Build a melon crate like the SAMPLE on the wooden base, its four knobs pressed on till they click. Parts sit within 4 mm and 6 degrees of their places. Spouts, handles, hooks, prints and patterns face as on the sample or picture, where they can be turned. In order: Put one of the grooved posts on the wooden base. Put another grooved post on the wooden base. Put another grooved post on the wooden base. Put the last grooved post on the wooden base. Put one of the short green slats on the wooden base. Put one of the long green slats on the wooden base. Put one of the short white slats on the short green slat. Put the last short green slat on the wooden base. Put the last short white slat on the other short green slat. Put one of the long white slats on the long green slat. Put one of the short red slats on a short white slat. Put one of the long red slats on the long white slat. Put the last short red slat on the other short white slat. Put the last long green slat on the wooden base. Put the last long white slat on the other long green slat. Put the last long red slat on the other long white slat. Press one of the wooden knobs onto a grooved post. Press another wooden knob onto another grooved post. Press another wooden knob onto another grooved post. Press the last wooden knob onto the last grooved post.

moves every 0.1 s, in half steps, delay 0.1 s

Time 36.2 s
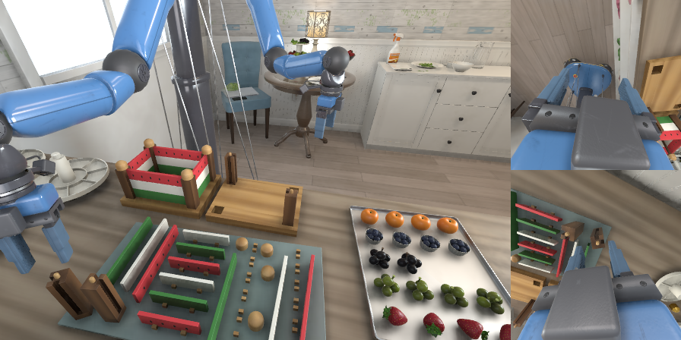C535 R410598315507598482405501468046e424540404 L561602447500600500443500417094e524556516

R501502499499500501500
hold
hold
R500516500
R497534500
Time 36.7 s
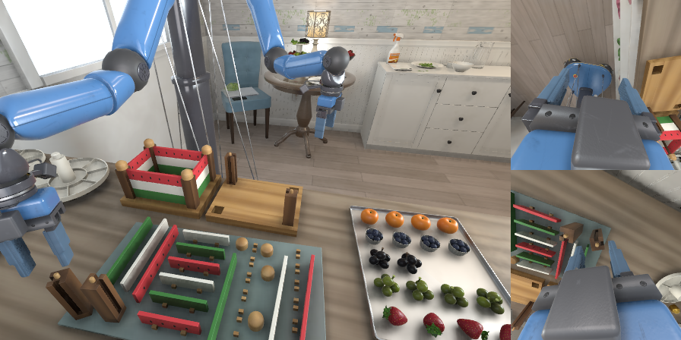C535 R410599314507598481405500468046e424540403 L562602447500600500443500417094e524556516

R497544500
R500548500
R500542500
R500528500
R499512501
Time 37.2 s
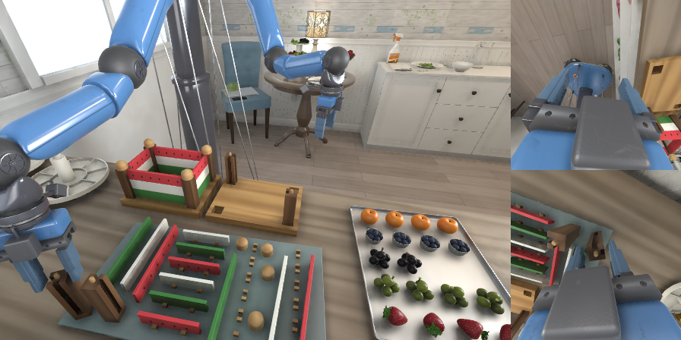C535 R409611314507598481405500467046e424538402 L561602447500600500443500417094e524556516

hold
hold
R501498501501500501460
R501500501501500501460
R500500500500500500460
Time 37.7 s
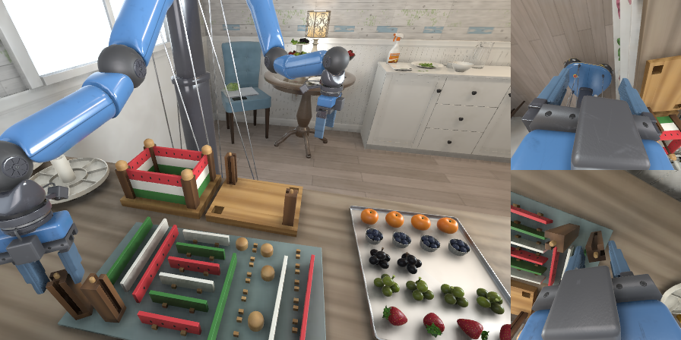C535 R409612315506598482405500467046e424537402 L561602447500600500443500417094e524556516

hold
R500498500500500500468
hold
hold
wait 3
R500480500
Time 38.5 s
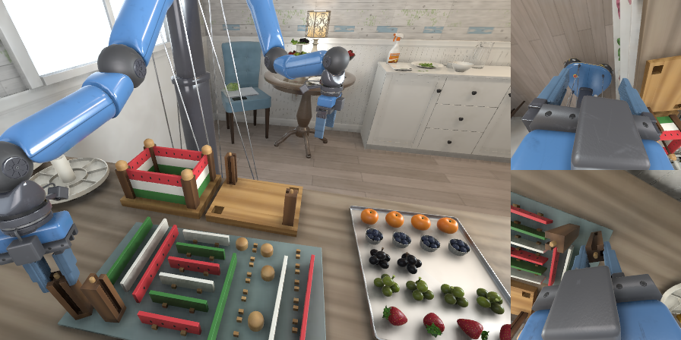C535 R409612314506598482405500468029e424537401 L561602447500600500443500417094e524556516

R500458500
R506446506
R516442516500502500500
R535452535500504500500
R555470552500504500500
